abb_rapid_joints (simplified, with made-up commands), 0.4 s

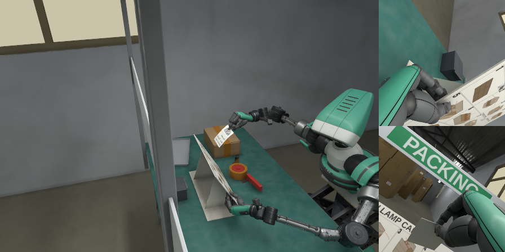R joints 125 71 -78 119 41 -47 60, 634 -223 345, 78 12 -61, 61 9 79, 0, tips 15 43 123, 16 54 124, 7 45 63, -10 42 56, -22 41 51. L joints 75 33 -49 76 103 -33 71, 733 37 130, 8 -99 10, -89 -3 46, 0, tips 15 -37 124, 21 -50 125, 4 -50 125, -12 -49 122, -28 -49 110. Torso joints 116. Base. Camera 1107 994 1021, -18 -88 -45, -97 22 -5
T_ROB_R: MoveAbsJ [124.6,71.5,-78.5,118.9,40.7,-47.4,60.1], v10, fine, tool0;
T_ROB_R: g_MoveTo 0.0;
T_ROB_R: Set_thumb [15.3,43.1,123.2];
T_ROB_R: Set_index [16.5,53.8,124.3];
T_ROB_R: Set_middle [6.8,44.8,63.1];
T_ROB_R: Set_ring [-10.5,42.3,56.4];
T_ROB_R: Set_little [-21.7,41.3,51.1];
T_ROB_L: MoveAbsJ [75.2,33.2,-49.0,75.9,102.7,-33.1,71.2], v10, fine, tool0;
T_ROB_L: g_MoveTo 0.0;
T_ROB_L: Set_thumb [15.2,-37.1,124.3];
T_ROB_L: Set_index [20.9,-50.4,125.5];
T_ROB_L: Set_middle [4.5,-50.4,125.0];
T_ROB_L: Set_ring [-12.5,-49.4,121.6];
T_ROB_L: Set_little [-27.7,-49.2,109.5];
Set_torso [116.1];
Set_base [0.0,0.0,0.0];

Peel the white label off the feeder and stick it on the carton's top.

T_ROB_R: MoveAbsJ [124.6,71.5,-78.5,118.9,40.8,-47.3,60.1], v10, fine, tool0;
T_ROB_R: Set_thumb [16.1,50.6,120.4];
T_ROB_R: Set_index [18.1,44.8,120.2];
T_ROB_R: Set_ring [-10.7,42.5,56.1];
T_ROB_R: Set_little [-21.3,41.0,51.1];
T_ROB_L: MoveAbsJ [75.3,33.3,-49.2,76.1,102.5,-33.1,71.7], v10, fine, tool0;
T_ROB_L: g_MoveTo 2.7;
T_ROB_L: Set_thumb [15.1,-34.0,124.6];
T_ROB_L: Set_index [21.2,-53.2,125.8];
T_ROB_L: Set_middle [4.4,-52.9,125.3];
T_ROB_L: Set_ring [-12.7,-52.0,122.0];
T_ROB_L: Set_little [-28.6,-51.3,109.5];
Set_base [-0.1,0.0,0.0];
